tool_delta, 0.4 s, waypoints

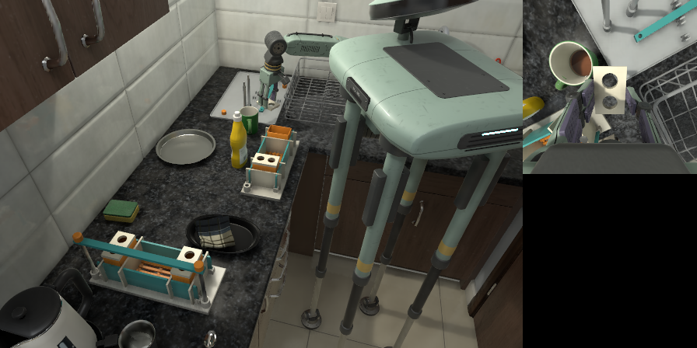R 28 771 1353, -9 99 9, 70 0 72, 51. Base. Camera 907, 0 65 76, 100 0 0

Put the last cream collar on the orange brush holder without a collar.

R400437474507499448491 B500500500
